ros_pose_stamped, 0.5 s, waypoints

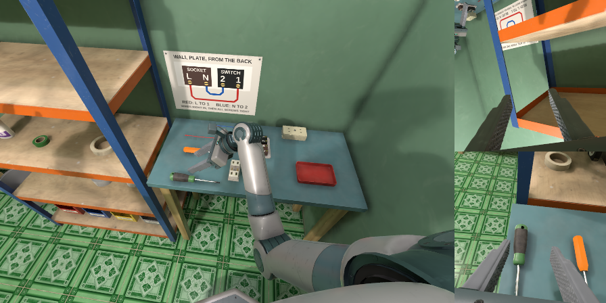R 617 -47 111, 35 62 -71, 88 -48 1, 66. L 626 517 472, 50 -87 -1, 87 50 3, 60. Base. Head -17 49. Camera 129 -19 724, 62 -19 -76, -29 -96 0
right_pose: {position: {x: 0.6173, y: -0.0471, z: 0.1115}, orientation: {x: -0.793, y: -0.474, z: -0.332, w: 0.189}}
right_gripper: {position: 0.0657}
left_pose: {position: {x: 0.6261, y: 0.5174, z: 0.4719}, orientation: {x: 0.366, y: 0.609, z: -0.342, w: 0.615}}
left_gripper: {position: 0.0600}
base: {forward: 0.0000, left: 0.0000, turn_left: 0.000}
head: {pan: -0.298, tilt: 0.860}

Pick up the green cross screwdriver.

right_pose: {position: {x: 0.6080, y: -0.0217, z: 0.0887}, orientation: {x: -0.776, y: -0.507, z: -0.315, w: 0.207}}
left_pose: {position: {x: 0.6261, y: 0.5173, z: 0.4720}, orientation: {x: 0.366, y: 0.609, z: -0.342, w: 0.615}}
